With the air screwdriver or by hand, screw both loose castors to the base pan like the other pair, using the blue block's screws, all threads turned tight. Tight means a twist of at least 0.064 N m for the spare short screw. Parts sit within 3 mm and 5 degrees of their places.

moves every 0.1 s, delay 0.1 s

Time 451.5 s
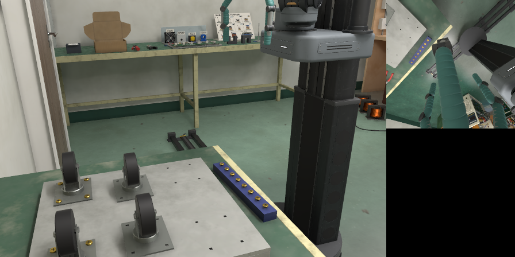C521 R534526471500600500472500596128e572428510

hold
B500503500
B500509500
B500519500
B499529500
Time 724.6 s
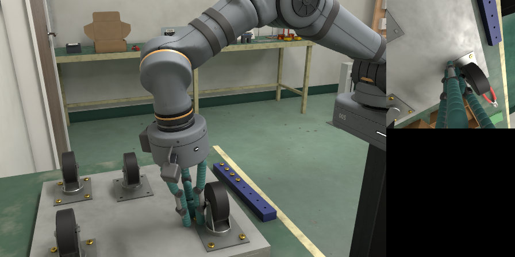C521 R493596384512599508581486556015e536500396

R499500500500505500500
R499500501500521500500
R498500503500538500500
R499500503500546500500
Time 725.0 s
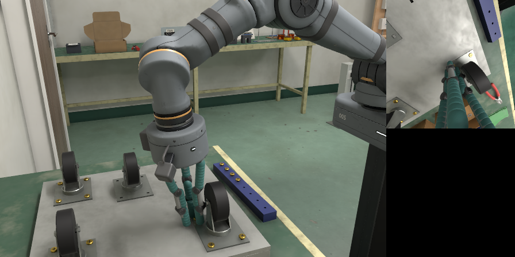C521 R493596384513599506589486544014e535501397

R499500504501548501500e505504507
R500500504501547501500e508501507
R501500503501544500500e507499507
R500500502501527499500
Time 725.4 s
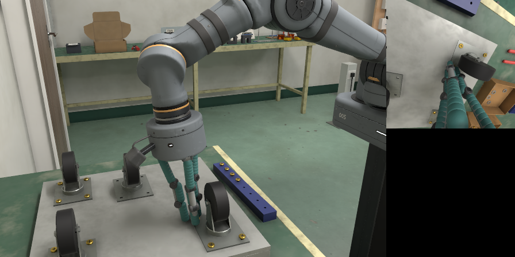C521 R493596386513599496596486476014e536501401

R500500500501506500510
R499499499500484500505
R498499497500466500500
R498500497500455500500
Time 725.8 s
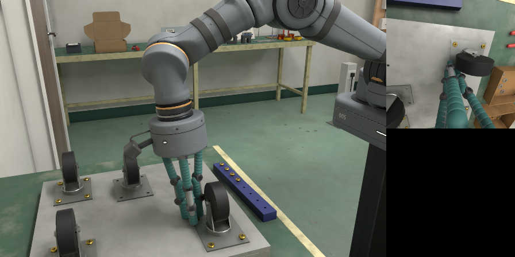C521 R493596386513599494592486463020e537501402

R501501496500450500500
R502500496500448500500
R503500496500451500500
R501500498500470500500
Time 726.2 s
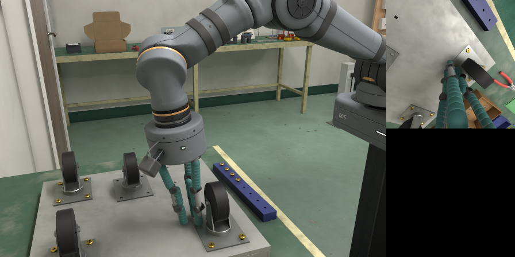C521 R493596384513599505593486534020e535501398

R501500499500491500480
hold
R500501500500502500500
hold
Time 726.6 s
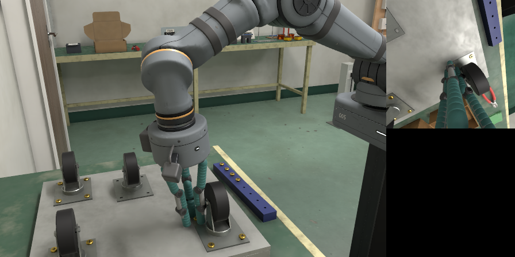C521 R493596384511599508581486557016e536500396

R499500500500502500500
hold
R499500500500505500500
R499500501500521500500
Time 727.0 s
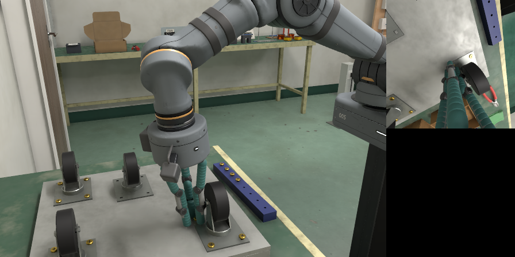C521 R493596384512599508582486556014e536500396

R498500502500539500500
R499500503500547500500
R499500504500547500500e503504509
R500500504501547500500
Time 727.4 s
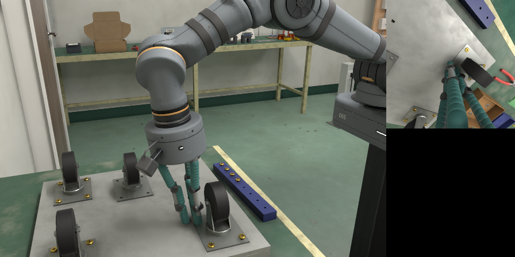C521 R493596385514599501598486511014e535501399

R500500503501544500500
R500500502501527500500
R500500501501509500510
R500500500501502500505
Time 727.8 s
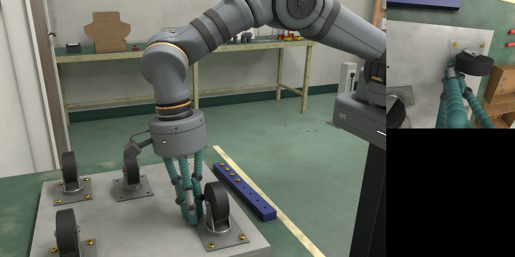C521 R493596386513599493588486455014e537501402

R500500500
hold
hold
hold
R499500498500479501500
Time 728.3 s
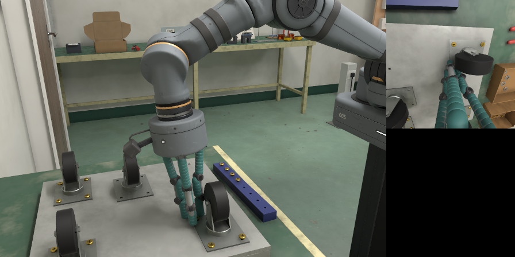C521 R493596386512599493587486453019e538501402

R498500497500458501500
R499500496500451500500
R501500496500451500500
R502500496500451500500
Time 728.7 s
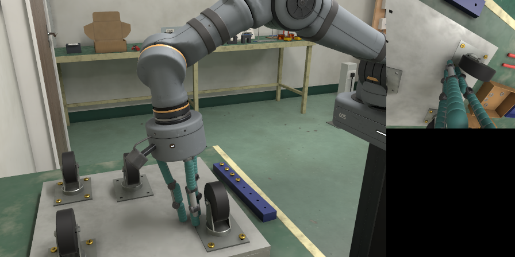C521 R492596385513599500599487500019e536501399

R502500496500455500500
R501501499500473500500
R500501500499491500481
R500500500499500500500
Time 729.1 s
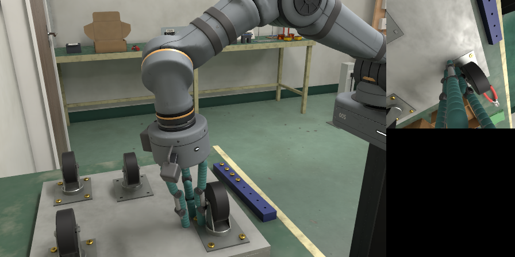C521 R493596383510599508581487557019e536500396

R500500500500502500500
R500500500500502500500
R500500500500502500500
hold
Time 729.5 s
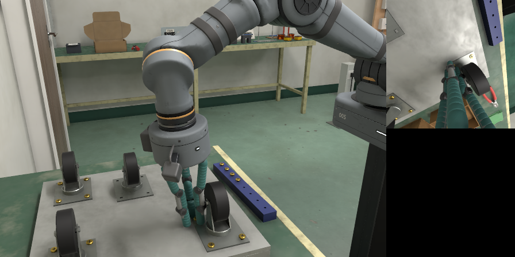C521 R493596384511599507581487557015e536500396

R500500500500505500500
R499500501500521500500
R499500503500539500500
R499500503500546500500
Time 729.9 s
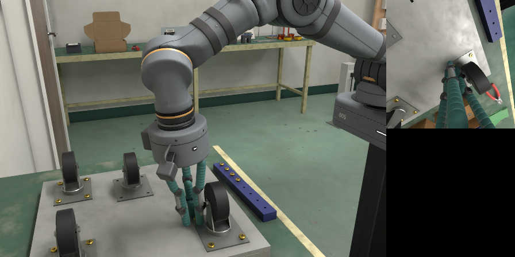C521 R493596384512599506589487544014e536500397

R500500504501547500500e502505507
R500500504501547500500
R501500503501544500500
R501500502501528500500
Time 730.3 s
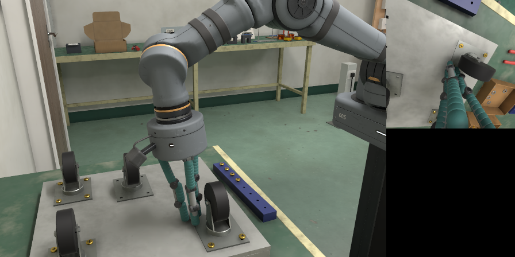C521 R493596385513599498598487485014e537501401

R500500501500507499510
R499500499500484499505
R498499497500466500500
R499500495500454500500
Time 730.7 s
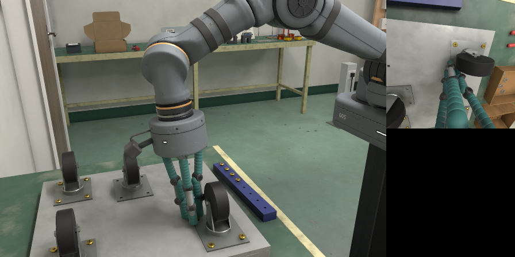C521 R493596386512599495592486463020e537501402

R500500496500449500500
R501500496500448500500
R502500497500451500500
R502500498500470500500
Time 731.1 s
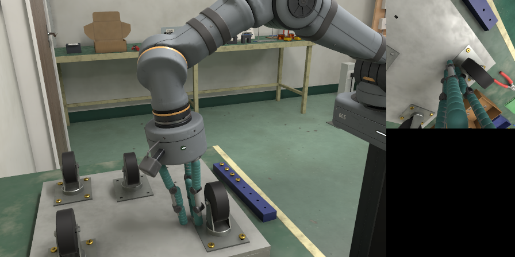C521 R493596384513599505593487534020e535500398

R501501499500491500480
hold
R500500500500502500500
R500500500
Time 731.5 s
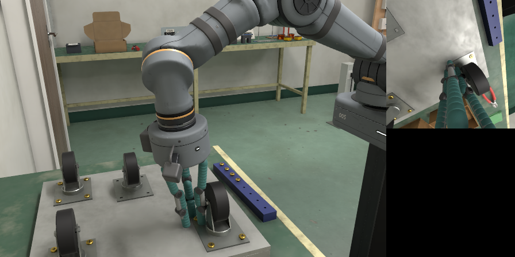C521 R493596384511599508581487557016e536500396

R500500500500502500500
hold
R500500500500505500500
R499500501500521500500
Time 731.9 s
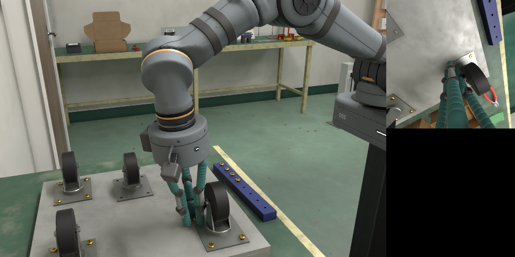C521 R493596384511599508582486556014e536500396

R499500503500539500500
R499500503500546500500e501506508
R499500504500547500500
R500500504501547501500
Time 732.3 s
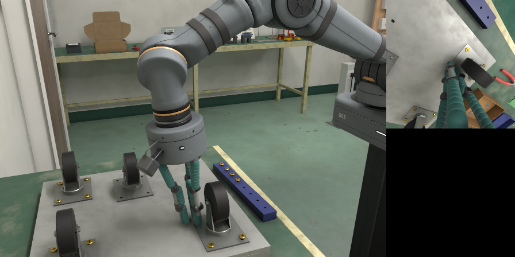C521 R493596385514599501598486511014e535501399

R501500503501544500500
R500500502501528500500
R500500501501510500510
R500500500501501500505
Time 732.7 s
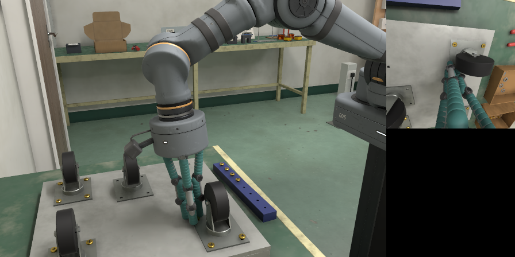C521 R493596386511599493588487454015e538501402

hold
R500500500500500500500
hold
hold
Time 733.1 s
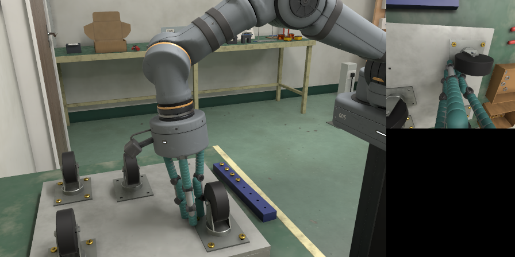C521 R493596386511599494587487453020e538501402

R499500498500479500500
R498500497500459500500
R498500496500452500500
R500500496500451500500
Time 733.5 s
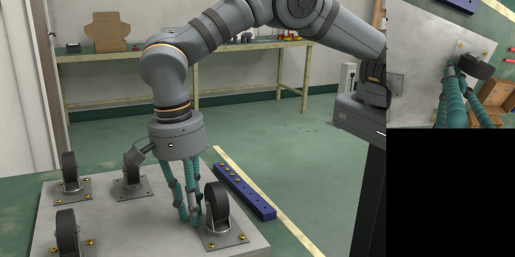C521 R493596385513599498597487481020e537501400

R502500496500451500500
R502500497500455500500
R501500499500473500500
R501500499499492500480
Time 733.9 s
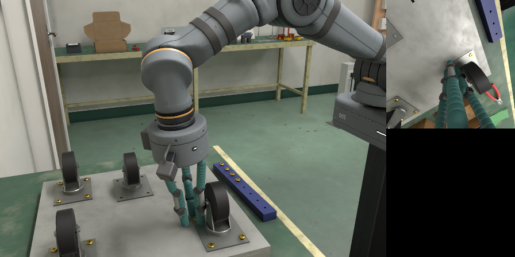C521 R493596384511599507583487555020e536500397

hold
R500501500500502500500
hold
R500500500500502500500
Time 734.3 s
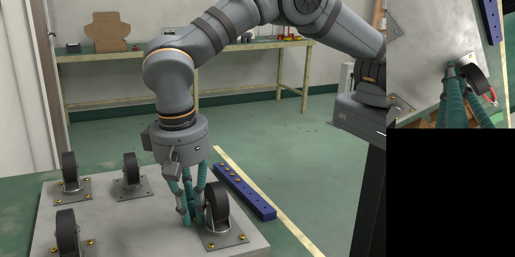C521 R493596384510599507582487556015e536499396

hold
R499500500500505500500
R499500501500521500500
R498500503500538500500
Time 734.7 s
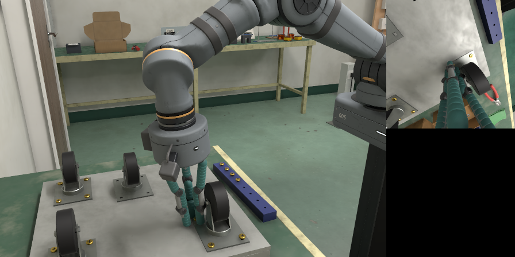C521 R493596384511599507584487553014e536499396

R499500503500545500500e500506507
R499500504500547500500
R500500504501547501500
R500500503501543500500
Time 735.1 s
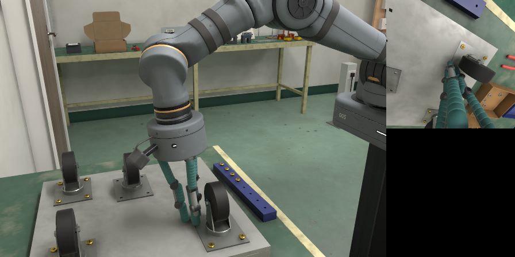C521 R493596385513599497598487484014e536501400

R500500502501527500500
R500500501501507500510
R499500499501484500505
R498500498500466500500
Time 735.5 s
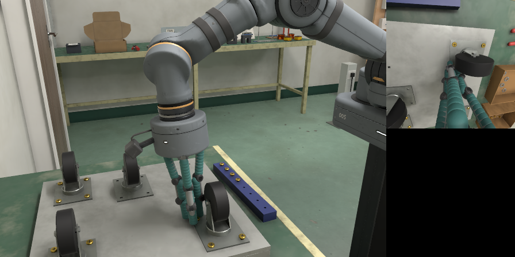C521 R493596386511599495590488458017e538500402

R499500496500455500500
R500500495500450500500
R502500495500448500500
R502500497500452500500
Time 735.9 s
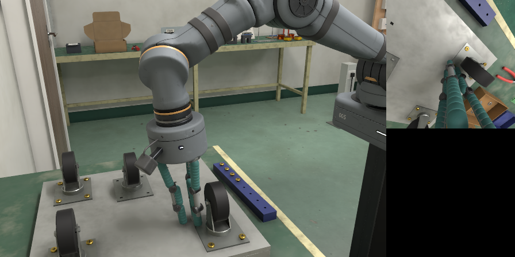C521 R493596384512599503596488525020e536500398

R502500499500471500500
R501500500500491500480
hold
R500500499500502499500
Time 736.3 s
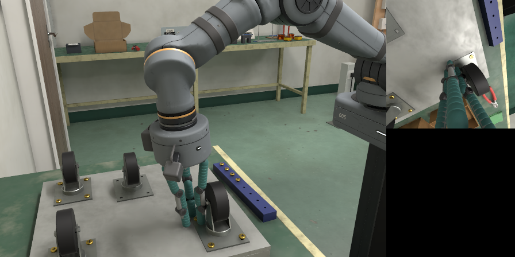C521 R493596384510599507581488557016e537499396

hold
R499500499500502500500
hold
R499500500499505501500
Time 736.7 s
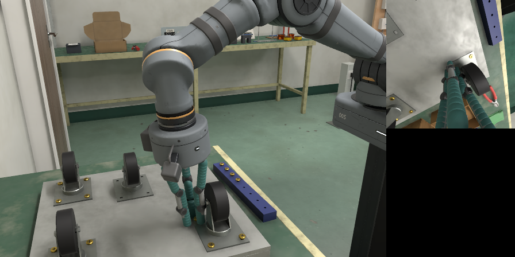C521 R493596384511599508582487555015e536500396

R498500501499521501500
R498500502500538500500e499506506
R498500503500546500500
R499500503500548501500
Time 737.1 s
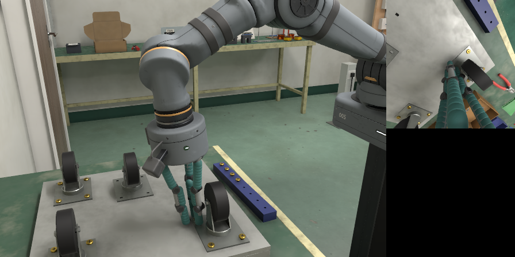C521 R493596385513599502597487521014e536501398

R499500504501548501500
R500500503501544500500
R499500502501527500500
R500500501501510499510
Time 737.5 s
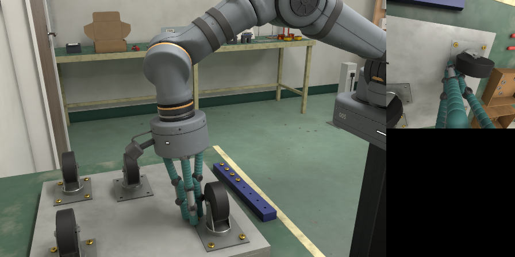C521 R493596386511599494589488457015e538500401

R500500500500502500504
R500500500500500500500
hold
hold
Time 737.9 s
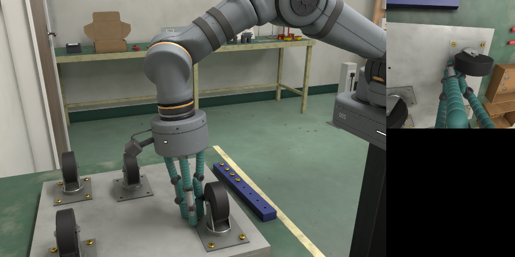C521 R493596386511599494588488453019e538500402

hold
R499500499500479500500
R499500497500458501500
R499501496500451501500
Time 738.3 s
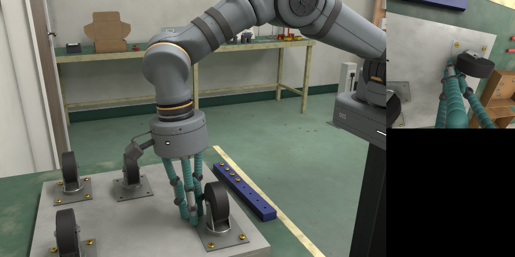C521 R493596386512599497596488474019e538500401

R501500496500454500500
R501500498500472500500
R500500500500491500481
hold
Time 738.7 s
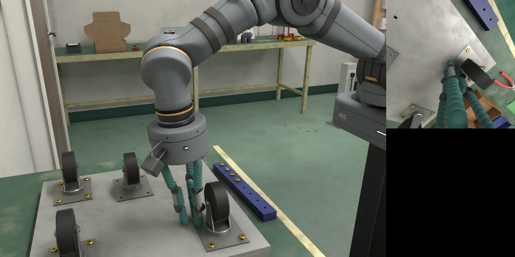C521 R493596384511599503596488526019e537500398

R500500499500502500500
R499500500500502500500
R499500500500502500500
hold
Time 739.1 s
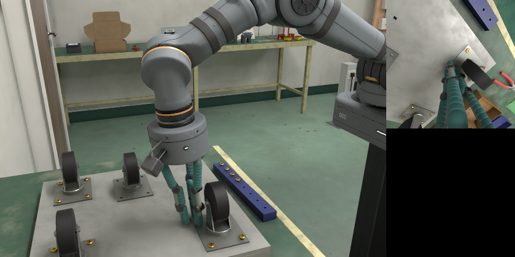C521 R493596384512599503596488524015e536500398

R499500500500505500500
R499500501500521500500
R499500503500538500500e504503507
R500500504500546501500
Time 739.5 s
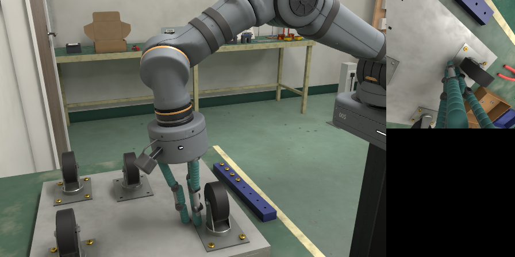C521 R493596385512599502599488510014e536500399

R500500503500544501500
R500500502501527500500
R499500501501507499510
R498500499500485499504
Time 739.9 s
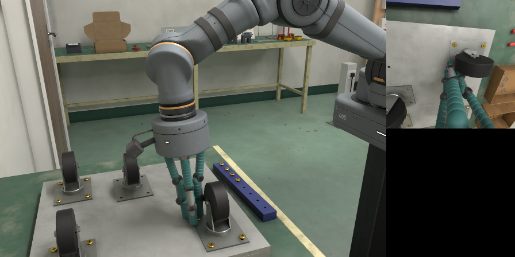C521 R493596386510599495589489455015e539500401

R498500498500466500500
R500501497500455500500
R501500495500451500500
R502500495500450500500
